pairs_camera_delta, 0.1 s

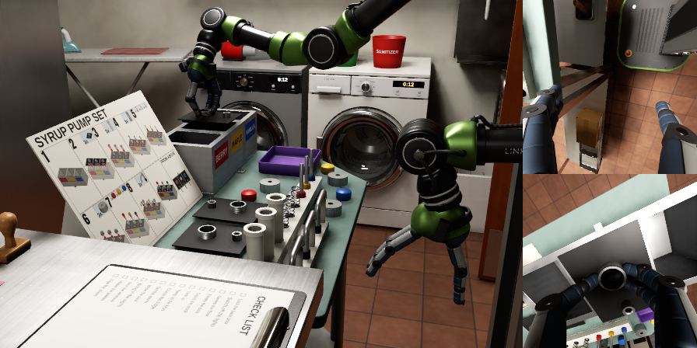R -160 -176 1554, 1 94 34, 58 -29 77, 29, tips 0 -22 143, 12 25 146, -12 24 146. L 258 178 940, -24 89 39, 94 32 -16, 126, tips 0 75 145, 12 -74 147, -12 -74 147. Base. Camera 1340, -1 -94 -34

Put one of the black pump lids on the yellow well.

R: position x=-1 y=+0 z=-3 grip=-15 thumb thumb_x=+0 thumb_y=+30 thumb_z=-14 index index_x=+0 index_y=-29 index_z=-11 middle middle_x=+0 middle_y=-28 middle_z=-11 | L: position x=+0 y=+0 z=+0 index index_x=+0 index_y=+0 index_z=+0 middle middle_x=+0 middle_y=+0 middle_z=+0 | base forward=+0 left=+0 turn_left=+0.0
